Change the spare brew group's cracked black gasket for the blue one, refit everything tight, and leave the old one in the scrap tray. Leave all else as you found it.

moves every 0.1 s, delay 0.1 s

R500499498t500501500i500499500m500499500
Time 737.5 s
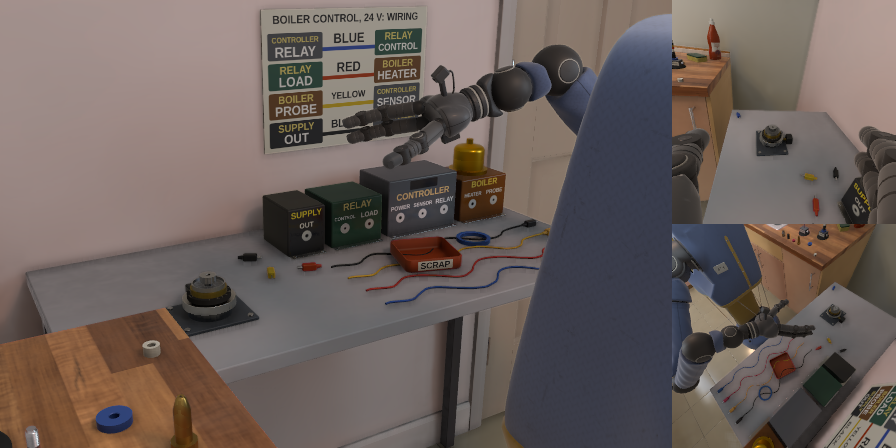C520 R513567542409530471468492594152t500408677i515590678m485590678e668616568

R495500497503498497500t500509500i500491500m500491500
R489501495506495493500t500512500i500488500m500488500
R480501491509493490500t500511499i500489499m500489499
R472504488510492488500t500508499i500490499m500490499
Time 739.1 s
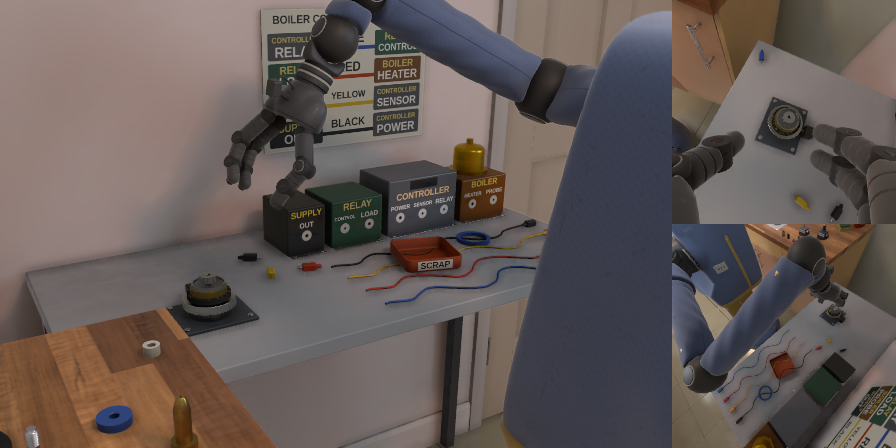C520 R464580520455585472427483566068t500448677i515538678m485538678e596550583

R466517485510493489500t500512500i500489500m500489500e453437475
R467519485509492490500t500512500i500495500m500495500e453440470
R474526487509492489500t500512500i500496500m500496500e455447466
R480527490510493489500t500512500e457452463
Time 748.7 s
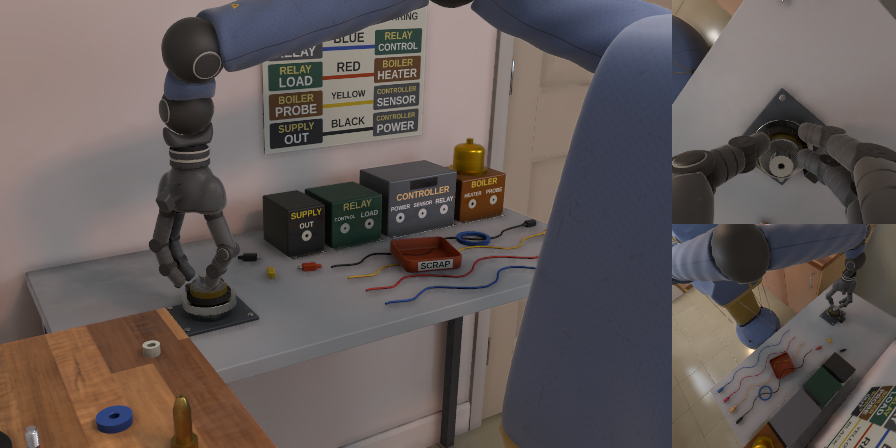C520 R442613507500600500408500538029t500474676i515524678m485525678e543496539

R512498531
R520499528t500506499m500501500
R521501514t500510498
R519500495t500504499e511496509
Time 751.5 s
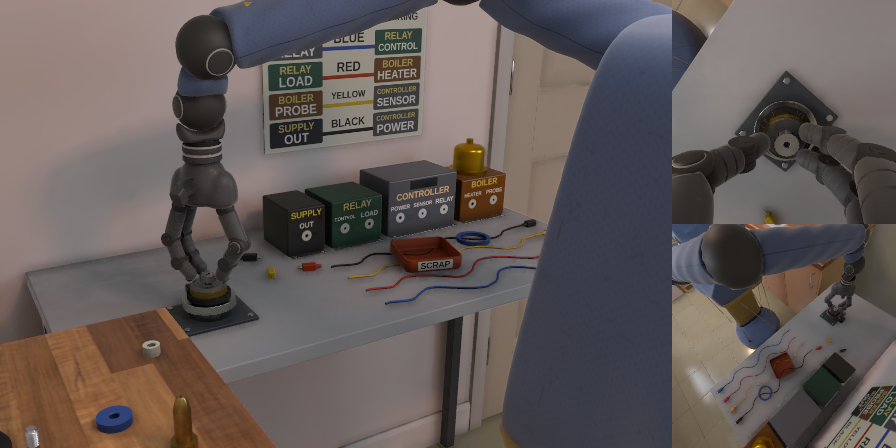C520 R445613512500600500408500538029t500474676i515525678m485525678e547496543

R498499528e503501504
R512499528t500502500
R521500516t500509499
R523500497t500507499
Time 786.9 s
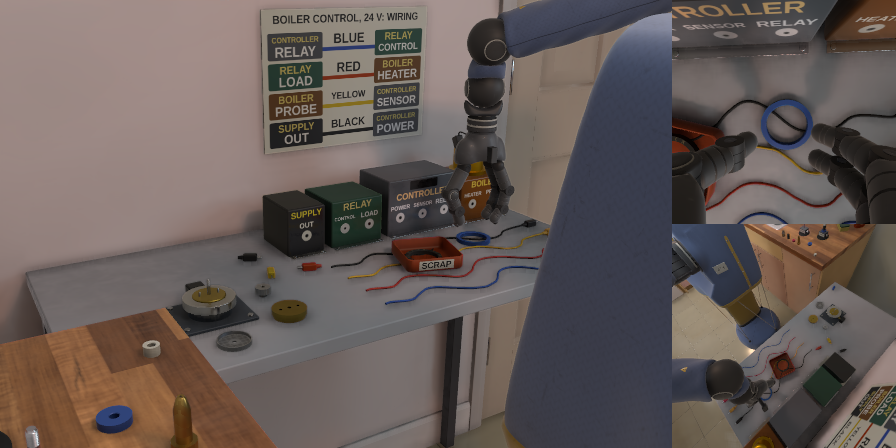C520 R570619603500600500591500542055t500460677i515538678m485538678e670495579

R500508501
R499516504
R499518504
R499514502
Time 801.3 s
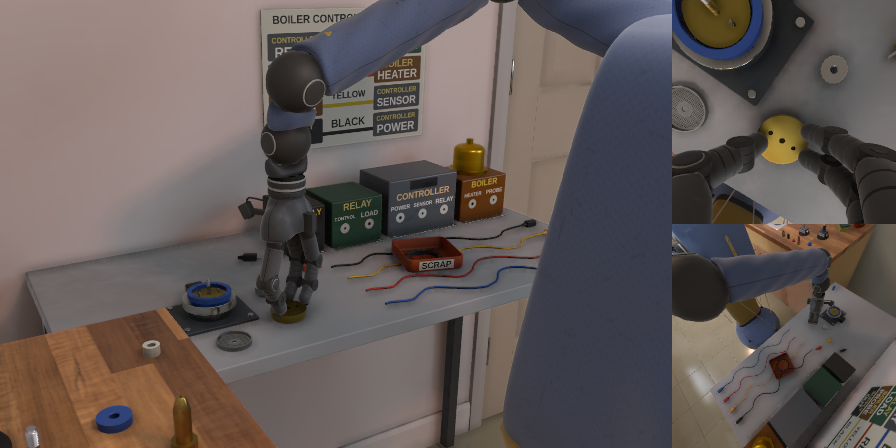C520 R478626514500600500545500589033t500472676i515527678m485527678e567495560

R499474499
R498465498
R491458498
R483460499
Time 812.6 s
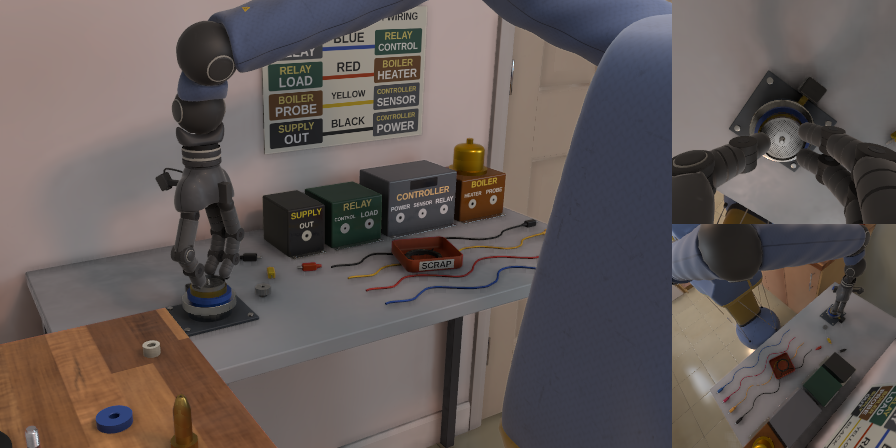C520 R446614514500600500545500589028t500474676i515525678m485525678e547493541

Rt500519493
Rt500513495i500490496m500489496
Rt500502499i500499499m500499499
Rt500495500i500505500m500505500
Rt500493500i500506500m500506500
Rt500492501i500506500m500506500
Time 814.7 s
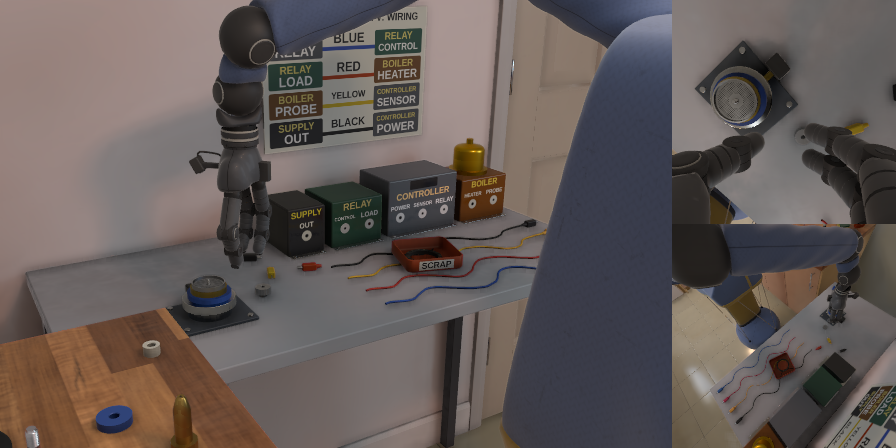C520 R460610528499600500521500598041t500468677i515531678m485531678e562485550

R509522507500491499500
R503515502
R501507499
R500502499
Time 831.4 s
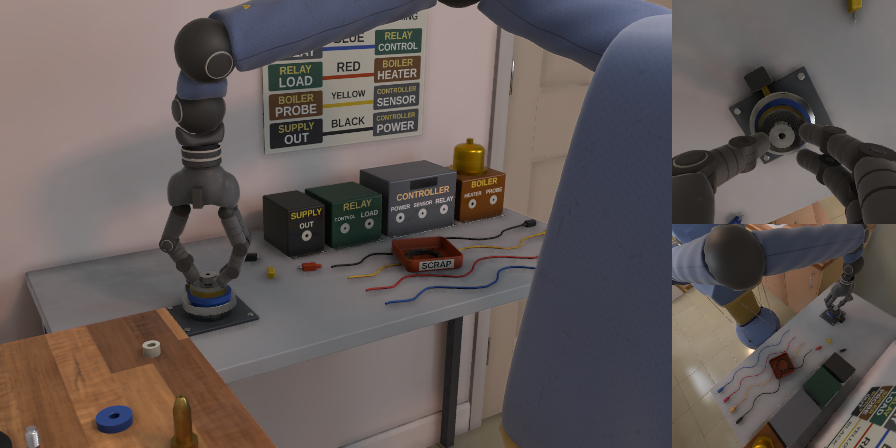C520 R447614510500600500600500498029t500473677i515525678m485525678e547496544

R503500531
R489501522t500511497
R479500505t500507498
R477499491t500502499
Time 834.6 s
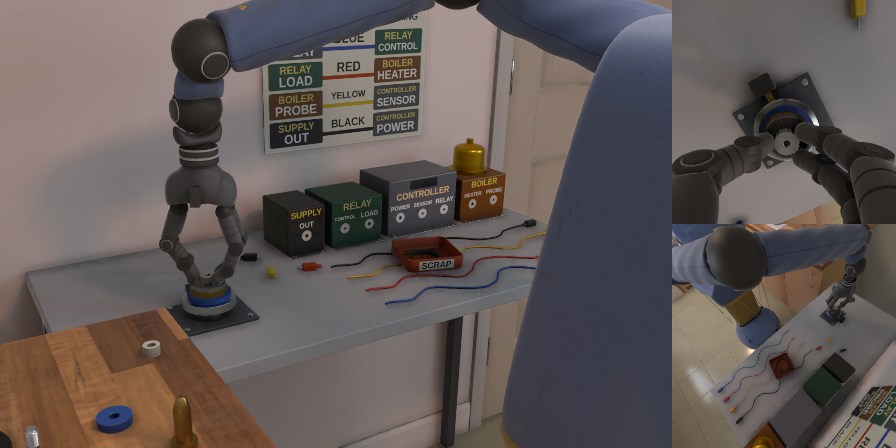C520 R445614513500600500600500498018t500479678i515520678m485519678e546497543

Rt500518492i500488495m500489495
Rt500528487i500481492m500480492
Rt500530485i500479491m500480492
Rt500530485i500478491m500480492
hold
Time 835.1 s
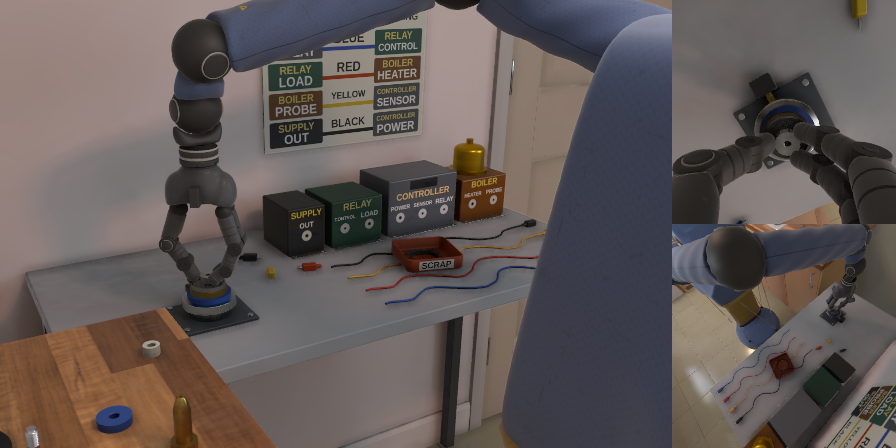C520 R445614513500600500600500498016t500480677i515519678m485517677e547497543

hold
hold
hold
R501499500500512499500
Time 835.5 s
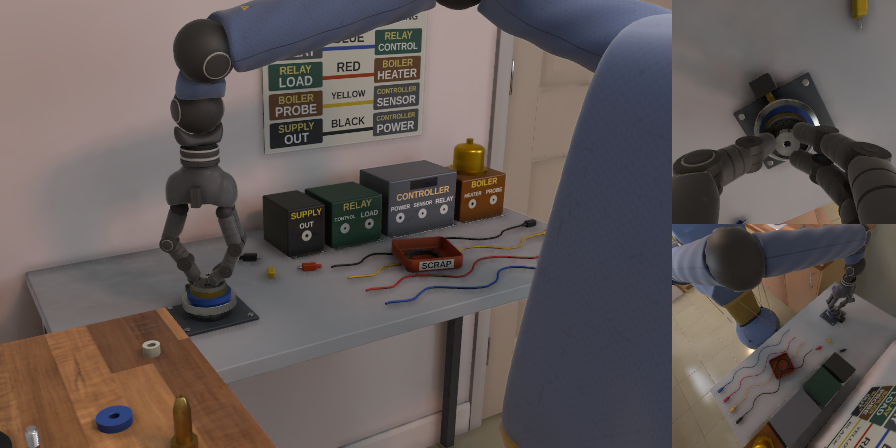C520 R445614513499600500600501498015t500480677i515518678m485517677e547497544

R501499500500532499500
R501499501500547499500
R502499501499552499500
R502499500499552499500e498519506
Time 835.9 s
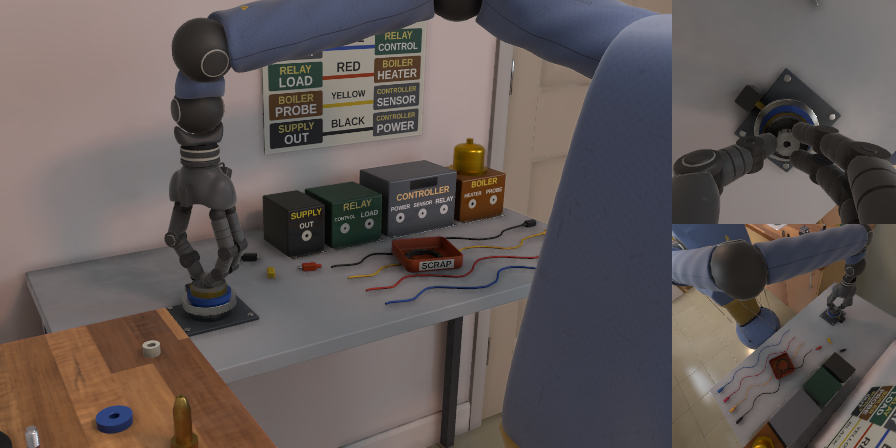C520 R445614513499600500588501452013t500482676i515517677m485517677e547502546

R502499499500552499500
R502499499500552499500
R502500499500552500500
R502500499500552500500
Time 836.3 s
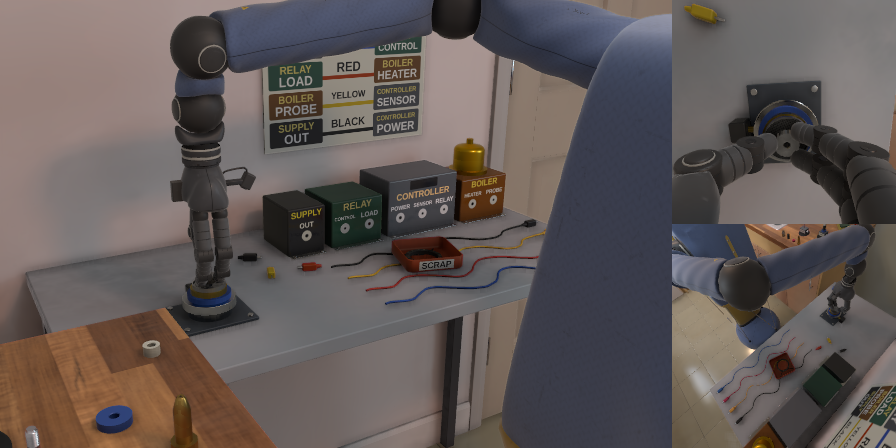C520 R445614514500600500532500405013t500482676i515516677m485519677e547509549

R501500498500550499500i500482492m500477491e498507500
R500500498500547499500e498498497
R499500497500541500500t500526487m500474489
R498500498500525500500e499504500
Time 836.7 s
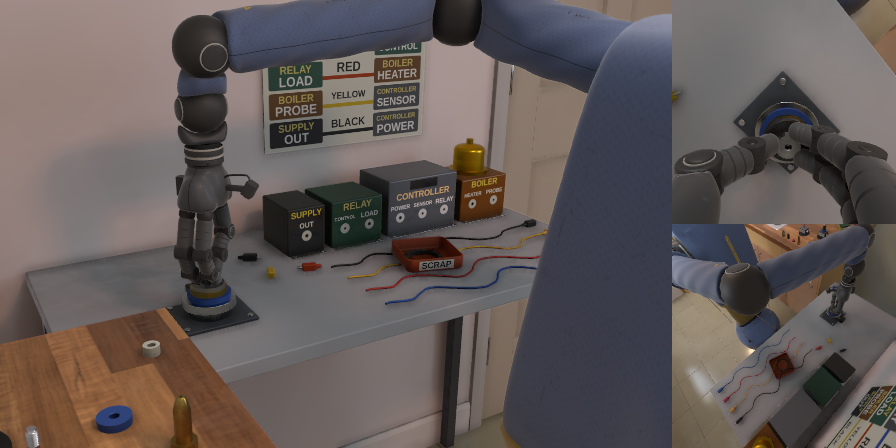C520 R447614514500600501463501407010t500484675i515513676m485521679e547512550

Rt500524489i500487494m500472488
Rt500517492i500487494m500477491
hold
Rt500513494i500490495m500483494
Rt500504499i500497499m500495499e500498499
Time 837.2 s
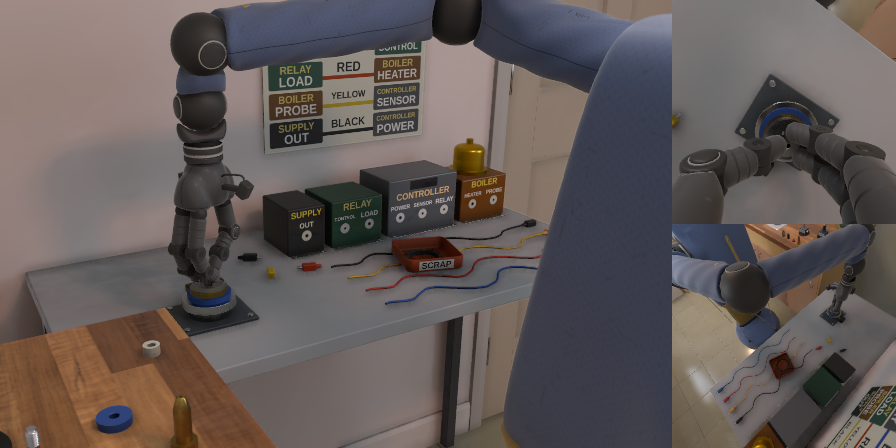C520 R447613513501600501451501413002t500491672i515511676m485520678e547512550

R498503500t500499500i500501500m500501500
Rt500497500i500503500m500502500
Rt500496500i500504500m500502499
Rt500494501i500507500m500503499
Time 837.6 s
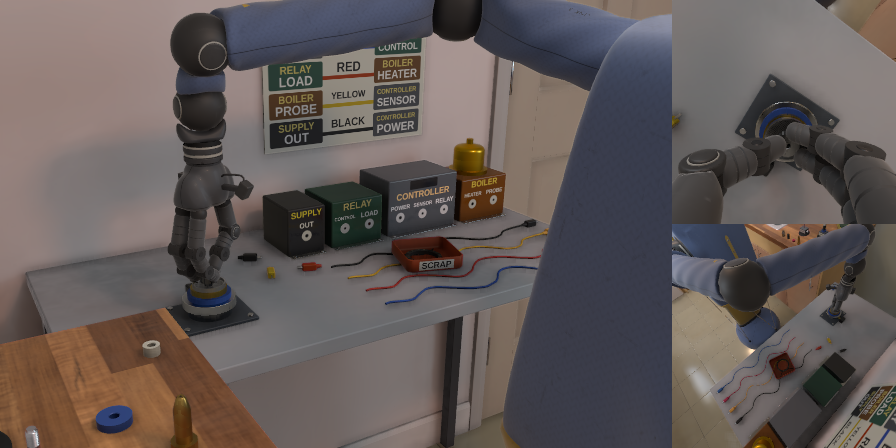C520 R447613513501600500451501413004t500491671i515511675m485522679e547510549

Rt500486504i500513502m500505499
Rt500482506i500515503m500504500
Rt500479507i500514503m500500501
Rt500484505i500505502
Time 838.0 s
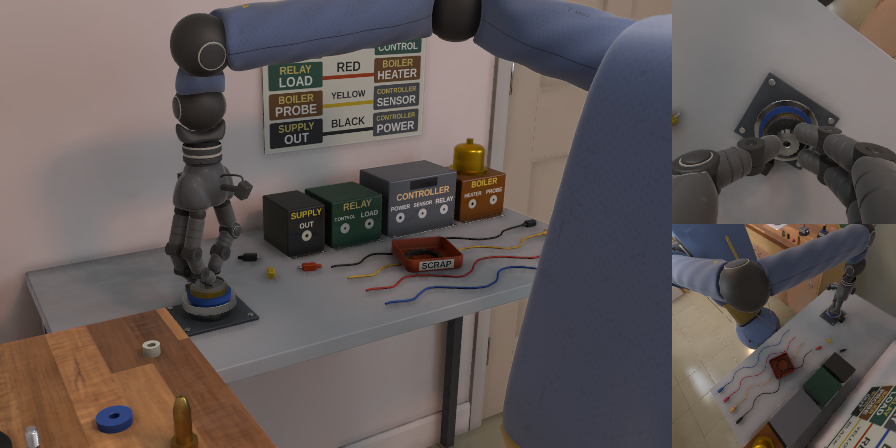C520 R446613514500600500450501413021t500481673i515522676m485527678e547510549

Rt500498501i500499500
Rt500504500i500497500
Rm500499500
Rt500503499
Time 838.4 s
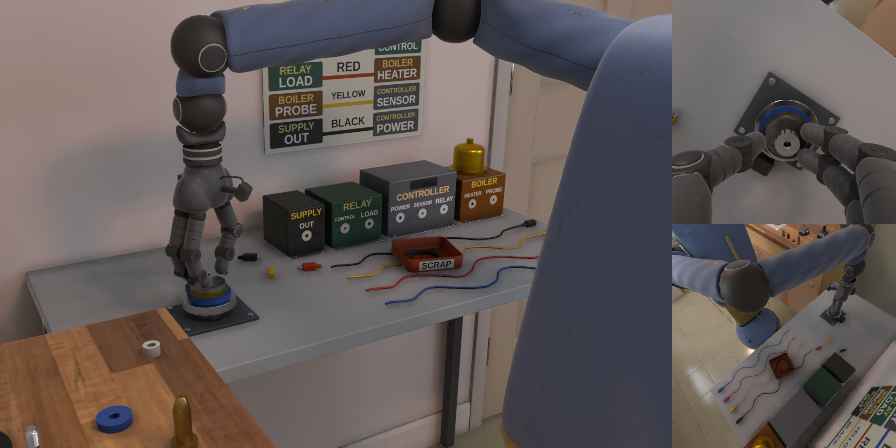C520 R446614514500600500450500413033t500470677i515526678m485525678e547511550

hold
Rm500499499
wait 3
Rt500504500i500495500m500496500e500498499
Re499494497
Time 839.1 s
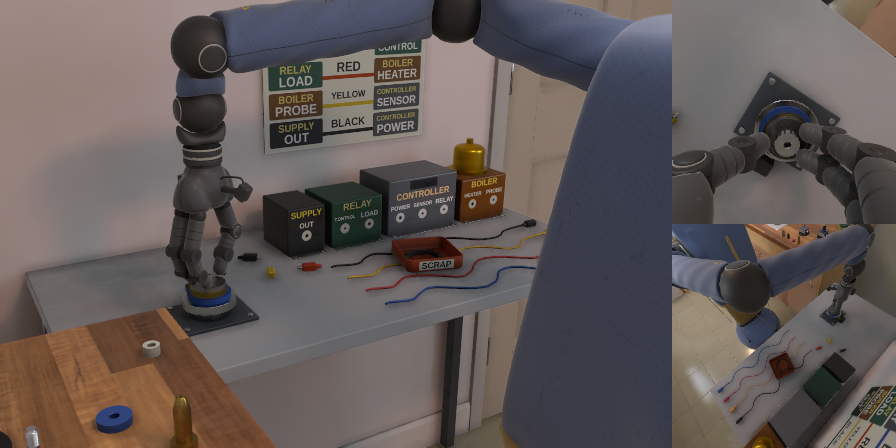C520 R446614514500600500450500413029t500474676i515525678m485524678e547511550

R500499499t500504500
Rt500504500i500495500m500500501e499497498
Rt500504500i500495500m500501500
Rt500499500
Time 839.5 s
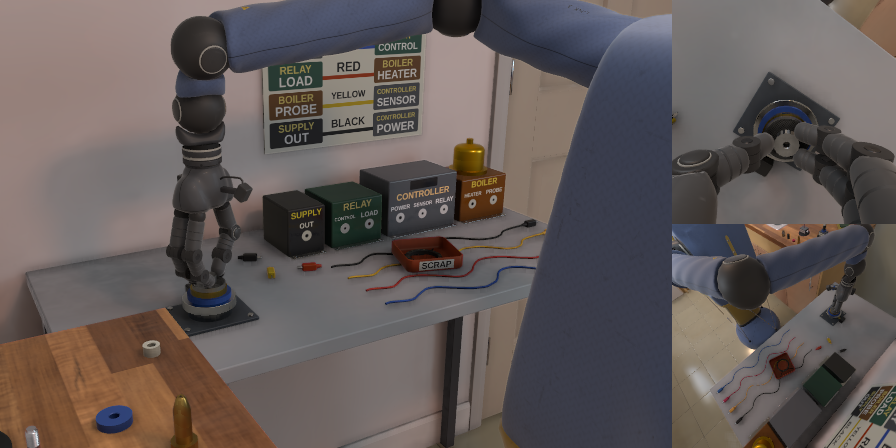C520 R446614514500600500450500413020t500479676i515520678m485522678e547508549

Rt500504498i500496498m500495498
Rt500514494i500489495m500488496
Rt500521491i500484493m500483494
Rt500516493i500487495m500488496
Rt500517493i500486495m500487496
hold
Rm500486495
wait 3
R500499499500504500500e499500499
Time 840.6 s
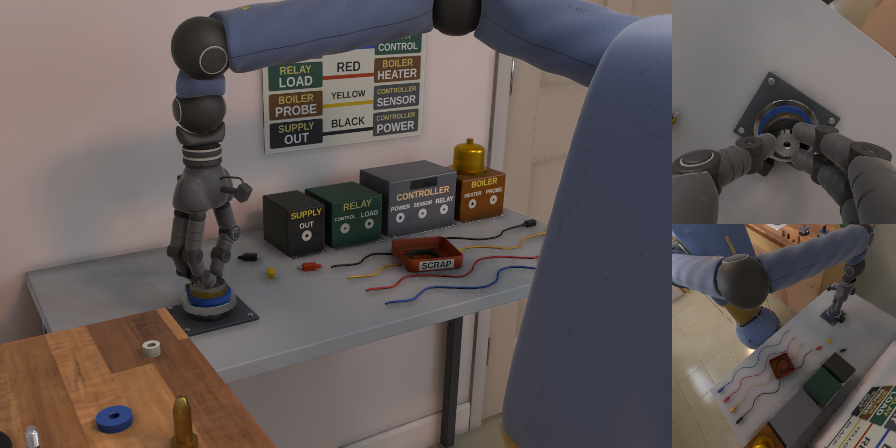C520 R446614514500600500450500413014t500481675i515518677m485519677e547508549

R501499498500520500500e500500500
R501499498500535500500
R501499498500544500500
R500500499500548500500t500520491i500486494m500484493e500517505
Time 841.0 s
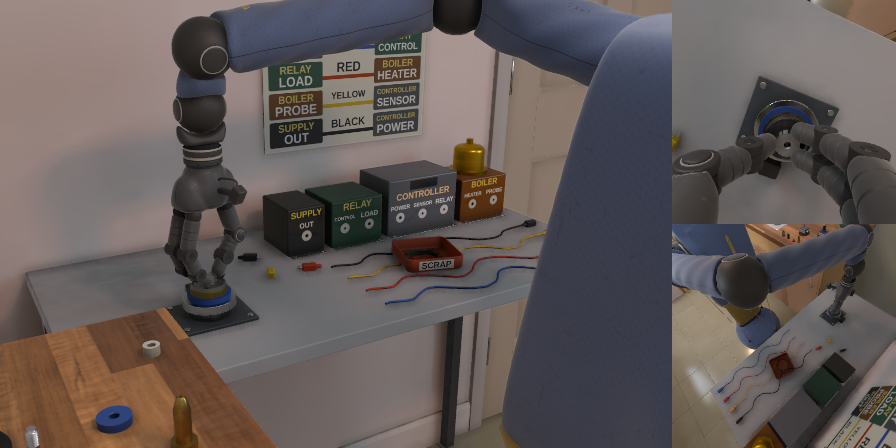C520 R446614513500600500429500429013t500482675i515516677m485519677e547508549

R500500499500550500500t500524489i500485493m500479491e499513503
R500501500500549500500t500525488m500476490e500501500
R499502501500546500500t500521490i500491497m500475490e500500500
R500504501501531500500t500515493i500490495m500479493
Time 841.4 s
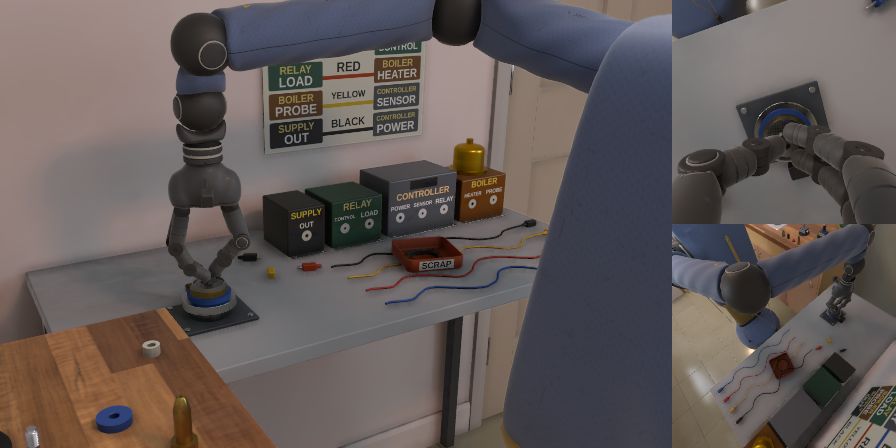C520 R446613512500600500400500491000t500491671i515508674m485519676e547511550

R500504502501514500500
Rt500517492i500490495m500478492
hold
hold
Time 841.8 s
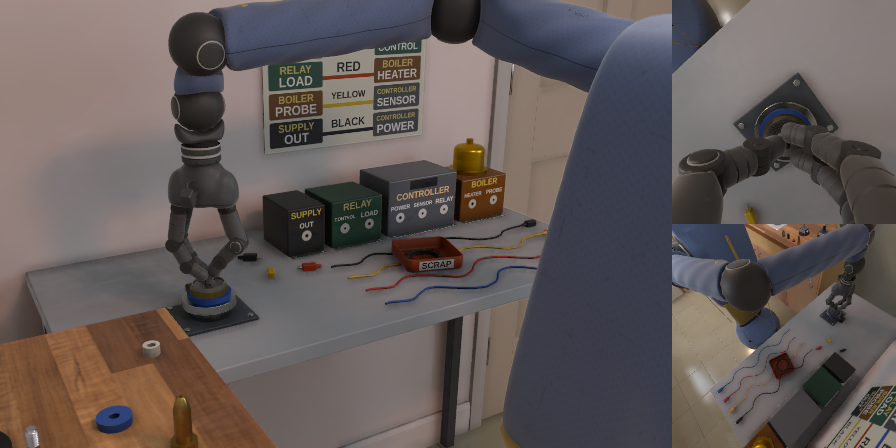C520 R446613512500600500402500518000t500491672i515506674m485518677e547511549

R501503503t500509495i500497497m500486494e502501502
R501501503t500489502i500516502m500504500e502495500
R501500503t500471504i500526503m500519501e502495500
Rt500466505i500529504m500523501e502498501
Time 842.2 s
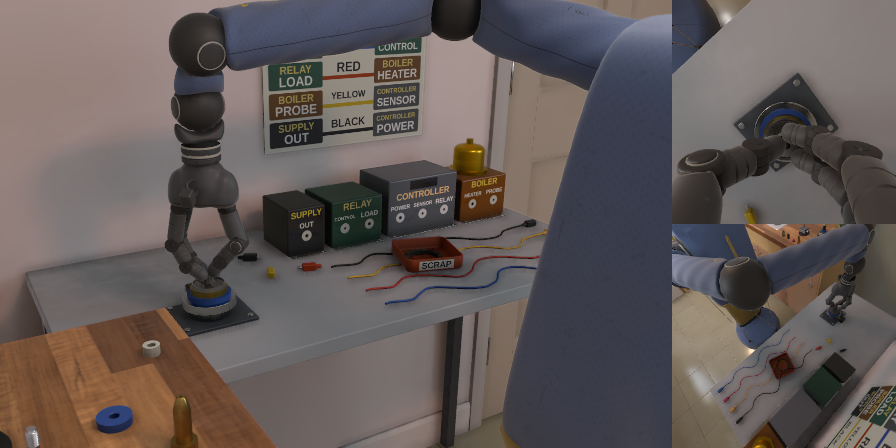C520 R446613512501600500402501518002t500489671i515508673m485520676e547510549

Rt500468504i500531503m500521501
R501497499t500488501i500516501m500509501
R501488498t500498500i500507500e501489497
R500478498500500501500t500503500e504473493
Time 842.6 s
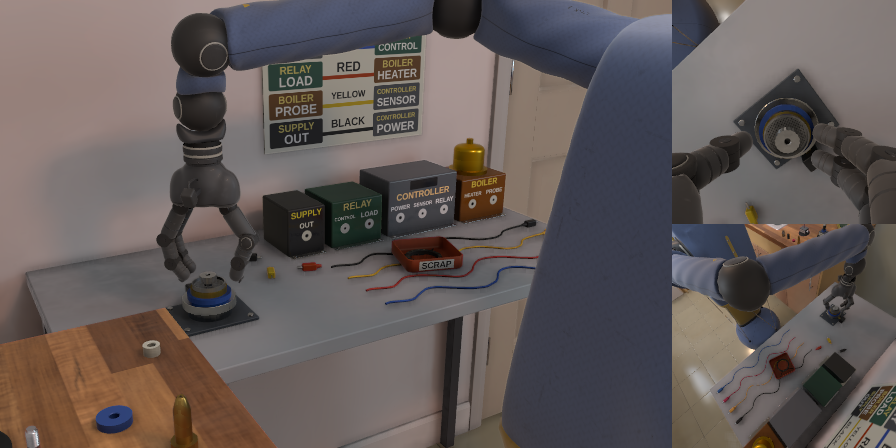C520 R446612513500600500402500519064t500455677i515541678m485542678e547509549

R502470497501500505500m500499500e514460496
R505469497503500510500e525456502
R510472497505500514500e535464512
R514477496505500517500e540479522
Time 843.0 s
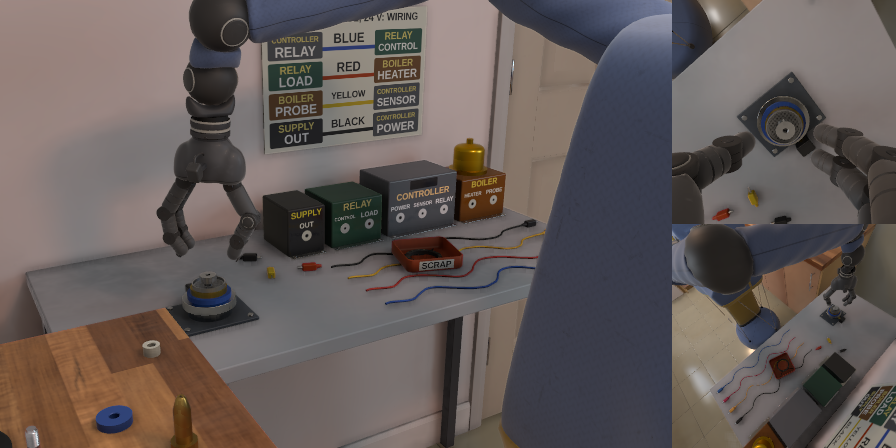C520 R447601512491600504402490519061t500458677i515541678m485541678e553493548

R517481494505500518500e542494529
R518483493505500519500e540504531
R519485492506500519500e538506528
R521487492506500519500e535502522
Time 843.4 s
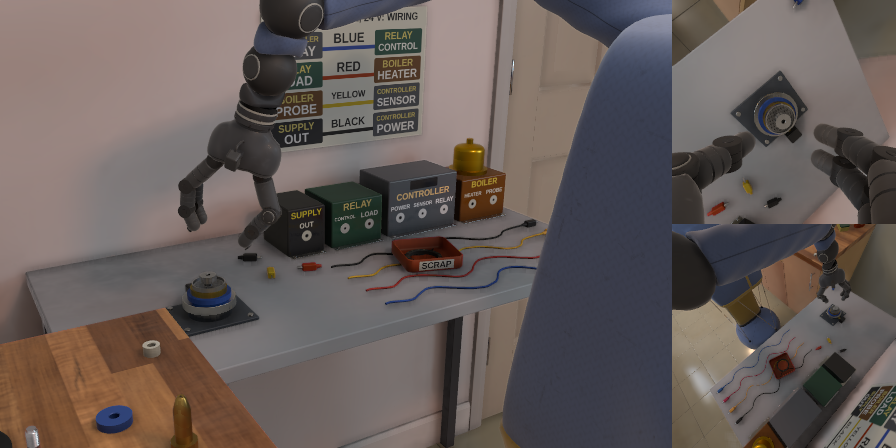C520 R454593510465593512409463517060t500458677i515541678m485541678e570488557

R522489491506500518500
R522489491506499518500
R521490491506499518500
R522491492506500518500
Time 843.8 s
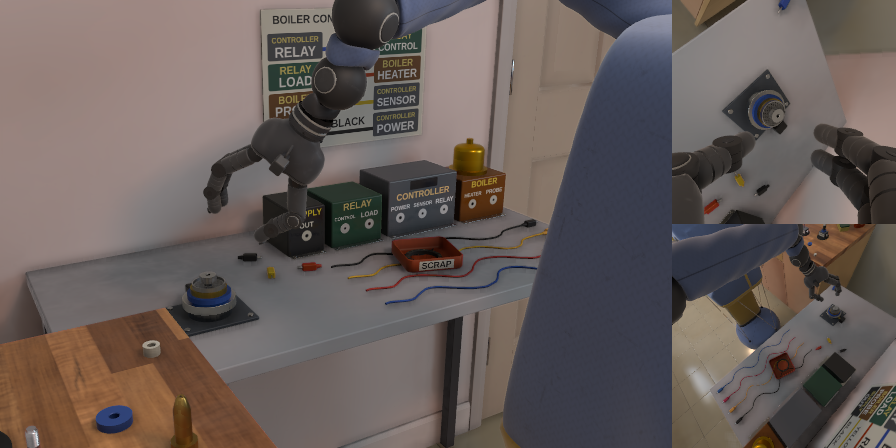C520 R463588508441578519422438512060t500458677i515541678m485541678e583487565

R519491492504500513500
R515492493502500507500
R508495495501500503500
hold
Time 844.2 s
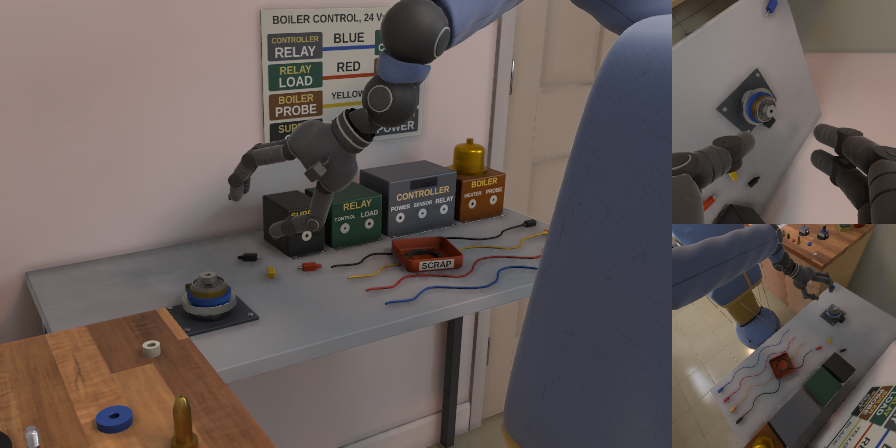C520 R470584505429566523434426509060t500458677i515541678m485541678e590487568

hold
hold
R500499499
hold
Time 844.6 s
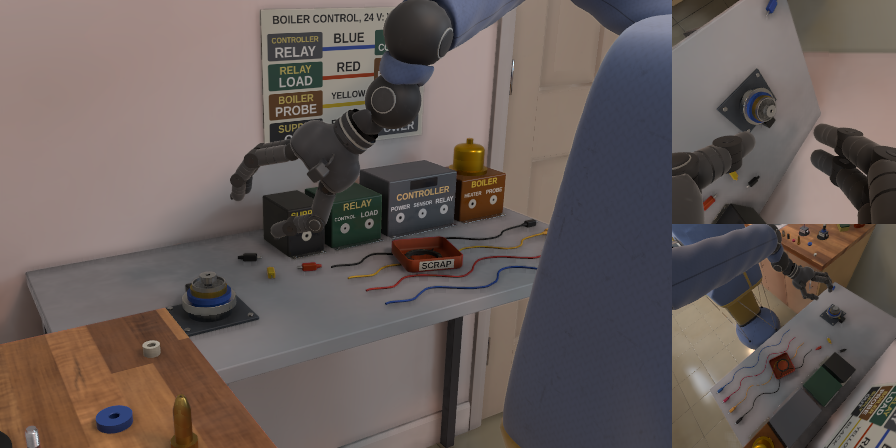C520 R470585505429566523434425509060t500458677i515541678m485541678e590487568

hold
hold
hold
hold
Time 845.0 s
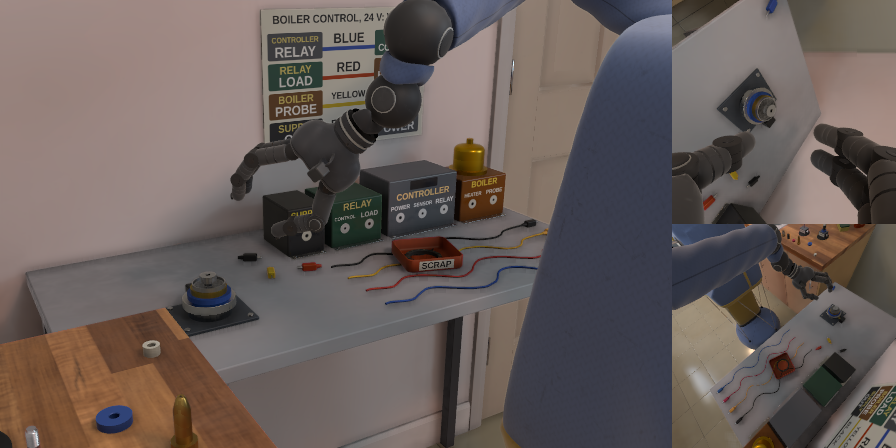C520 R470584505429566523434426509060t500458677i515541678m485541678e590487568

hold
hold
hold
hold
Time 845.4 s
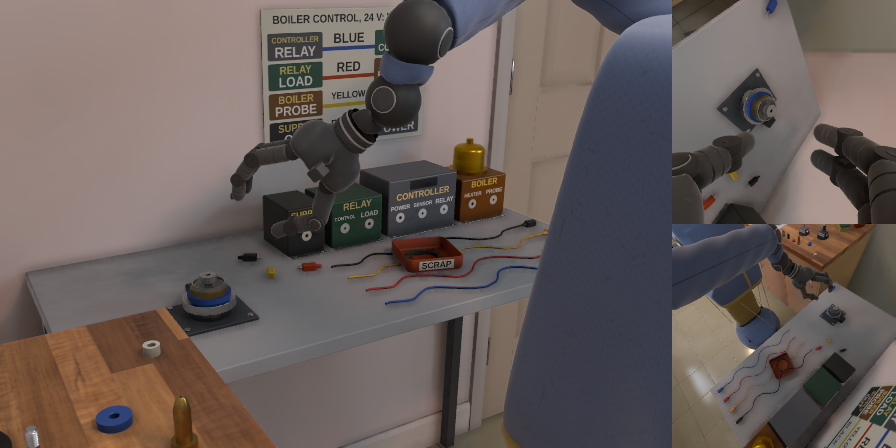C520 R470584505429566523434426509060t500458677i515541678m485541678e590487568

done
